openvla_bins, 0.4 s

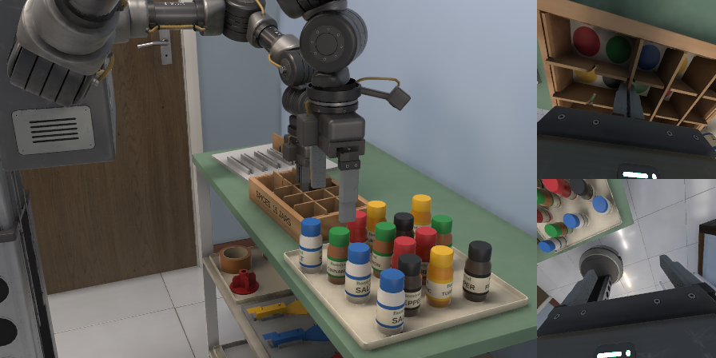R 86 21 825, 2 93 36, 23 35 -91, 110. L 81 22 1422, 2 93 37, 41 32 -85, 2. Base. Camera 1375, -2 -93 -36

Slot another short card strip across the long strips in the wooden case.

128 128 128 128 128 128 255 128 123 126 128 128 128 38 128 128 128
